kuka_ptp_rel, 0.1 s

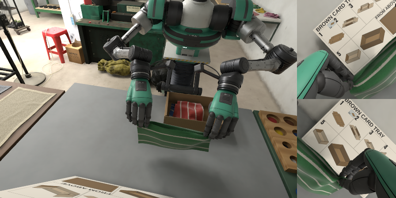R joints 61 35 -43 94 35 -64 27, 665 -147 957, 27 5 -96, 93 22 28, 0, tips 15 38 125, 22 53 126, 4 53 126, -13 47 121, -28 49 109. L joints 79 32 -70 90 36 -60 48, 666 55 957, 27 -7 -96, -93 22 -28, 0, tips 14 -37 124, 21 -49 125, 4 -50 126, -12 -47 122, -28 -49 109. Torso joints 229. Base. Camera 1017 -91 1357, -76 -10 -65, -17 98 5

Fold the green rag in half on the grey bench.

R: PTP_REL {A1 0.07, A2 -0.11, A3 -0.07, A4 0.04, A5 -0.14, A6 -0.13, A7 0.09}
L: PTP_REL {A1 -0.05, A2 0.19, A3 0.05, A4 0.13, A5 0.06, A6 0.08, A7 -0.02}
SET_base({forward -0.7, left -27.0, turn_left 0.00})
